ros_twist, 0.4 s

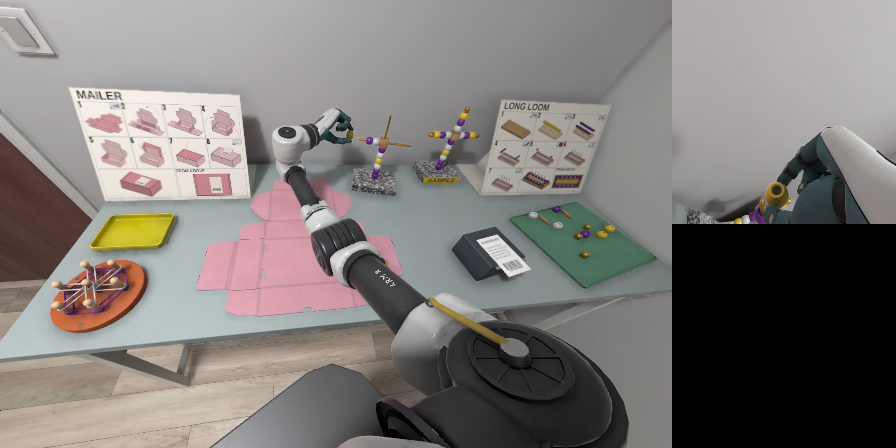R 650 -501 191, -26 -85 -45, 57 -51 64, 10, tips 15 28 124, 15 64 125, 7 43 71, -10 40 63, -22 40 57. Base. Head -35 41. Camera 134 -52 534, 50 -43 -75, -57 -81 9

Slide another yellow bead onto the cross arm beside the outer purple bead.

twist: {linear: {x: -0.007, y: -0.047, z: -0.034}, angular: {x: 0.00, y: 0.00, z: 0.00}}
gripper: {position: 0.000}
thumb: {thumb_x: 0.000, thumb_y: 0.006, thumb_z: 0.000}
index: {index_x: 0.000, index_y: -0.006, index_z: 0.000}
middle: {middle_x: 0.000, middle_y: 0.000, middle_z: -0.009}
ring: {ring_x: -0.001, ring_y: 0.002, ring_z: -0.005}
little: {little_x: 0.002, little_y: 0.002, little_z: -0.006}
cmd_vel: {linear: {x: 0.000, y: 0.000}, angular: {z: 0.000}}
head: {pan: 0.00, tilt: 0.00}
